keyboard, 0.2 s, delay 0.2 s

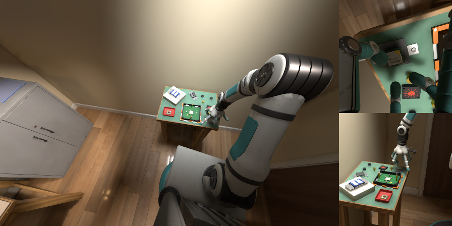R 334 781 413, 0 100 0, -17 0 99, 45, tips 0 -30 132, 109 -35 133, 18 24 132, -18 25 132, -106 -35 135. Camera 834, 0 86 51, 100 0 0

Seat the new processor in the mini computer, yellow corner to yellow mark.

> a1 f15 w1
